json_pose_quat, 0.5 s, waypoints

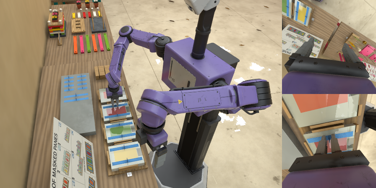R 380 -284 23, 0 0 -100, -96 28 0, 18. L 521 334 423, 0 0 -100, 0 100 0, 94. Base. Camera 765 673 1054, -38 -63 -68, -87 49 2
{"right": {"position": [0.380, -0.284, 0.023], "rotation": [0.001, 0.599, -0.801, 0.002], "gripper": 0.018}, "left": {"position": [0.521, 0.334, 0.423], "rotation": [0.000, 0.000, -1.000, 0.000], "gripper": 0.094}, "base": [0.000, 0.000, 0.000]}

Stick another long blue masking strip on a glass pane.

{"right": {"position": [0.433, -0.330, 0.049]}, "left": {"position": [0.520, 0.334, 0.423]}}
